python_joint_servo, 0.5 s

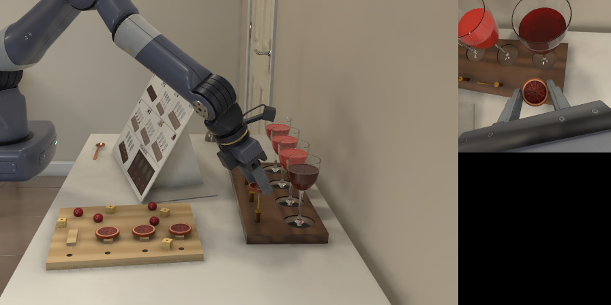R joints 31 63 58 34 47 104, 665 -257 930, 46 20 -86, 40 -92 0, 46. Torso joints 570. Base. Camera 500 -1331 1348, 9 95 -31, 100 -8 3
arm.servo_j([0.542, 1.094, 1.005, 0.600, 0.813, 1.821])
arm.gripper.move(0.046)
torso.move(0.570)
base.move(0.000, 0.000, 0.000)

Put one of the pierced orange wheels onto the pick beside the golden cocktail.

arm.servo_j([0.542, 1.173, 0.998, 0.643, 0.755, 1.761])
arm.gripper.move(0.036)
